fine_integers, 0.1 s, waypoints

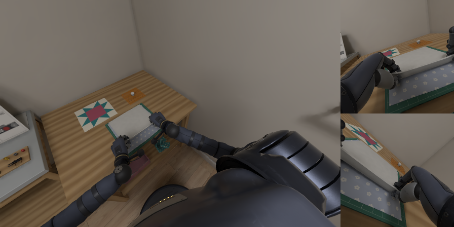R 539 -134 797, 48 5 -87, 84 24 48, 0, tips 15 36 125, 21 51 126, 4 52 126, -13 47 121, -28 49 109. L 489 41 797, 53 -30 -79, -85 -24 -48, 0, tips 14 -43 123, 21 -59 125, 4 -57 124, -13 -54 122, -28 -56 109. Base. Camera 117 -36 1405, 55 -30 -78, -47 -88 0
53928,-13410,79738,16668,21652,4944,9,1535,3648,12534,2107,5138,12597,431,5177,12604,-1260,4728,12117,-2765,4881,10934,48872,4057,79715,-21857,18510,-9615,19,1436,-4291,12256,2092,-5882,12526,385,-5739,12446,-1251,-5384,12181,-2799,-5583,10907,0,0,0

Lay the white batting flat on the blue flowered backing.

52845,-13738,79338,16668,21646,4919,0,1617,5303,11966,2040,4363,12265,462,4632,12353,-1258,4766,12114,-2751,4964,10933,47789,3730,79315,-21852,18507,-9593,30,1580,-4760,12052,2100,-5290,12316,405,-5701,12362,-1252,-5469,12183,-2787,-5675,10909,-1,0,6
